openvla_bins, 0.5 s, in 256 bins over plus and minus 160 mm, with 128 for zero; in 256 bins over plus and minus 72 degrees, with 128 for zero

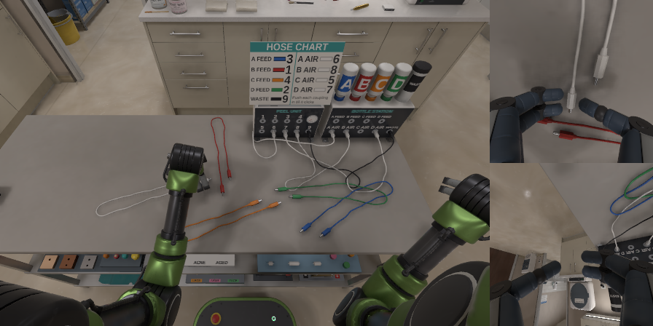R 581 71 631, 32 -8 94, -91 -31 28, 27, tips 0 -22 129, 12 21 131, -12 21 131. L -148 61 815, 10 55 83, -35 -76 55, 19, tips 0 18 128, 12 -18 129, -12 -18 129. Base. Head 0 54. Camera 1566, 0 -58 -81

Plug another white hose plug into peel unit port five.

128 128 128 128 128 128 54 128 128 128 128 128 128 128 128 128 128 133 135 128 128 128 42 128 131 130 128 127 130 128 127 130 128 128 128 128 128
